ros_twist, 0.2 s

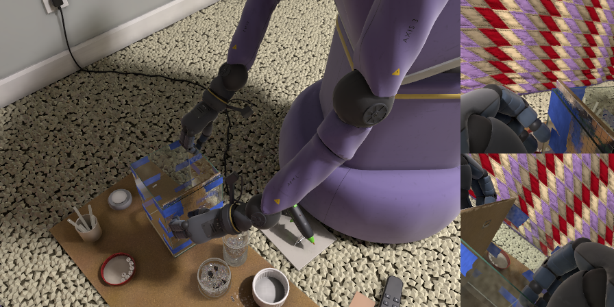R 533 130 244, 16 11 -98, 79 58 19, 0, tips 16 32 104, 26 44 105, 7 44 105. L 548 308 202, 46 -56 -69, -79 -61 -3, 19, tips 17 -24 105, 26 -58 107, 7 -58 107. Camera 457 747 942, -1 -65 -76, -100 2 0

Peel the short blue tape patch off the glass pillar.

right_twist: {linear: {x: 0.000, y: 0.000, z: 0.000}, angular: {x: 0.00, y: 0.00, z: 0.00}}
right_gripper: {position: 0.000}
right_thumb: {thumb_x: 0.000, thumb_y: 0.000, thumb_z: 0.000}
right_index: {index_x: 0.000, index_y: 0.000, index_z: 0.000}
right_middle: {middle_x: 0.000, middle_y: 0.000, middle_z: 0.000}
left_twist: {linear: {x: 0.000, y: 0.000, z: 0.000}, angular: {x: 0.00, y: 0.00, z: 0.00}}
left_gripper: {position: 0.003}
left_thumb: {thumb_x: 0.000, thumb_y: 0.000, thumb_z: 0.000}
left_index: {index_x: 0.000, index_y: 0.006, index_z: -0.003}
left_middle: {middle_x: 0.000, middle_y: 0.000, middle_z: 0.000}
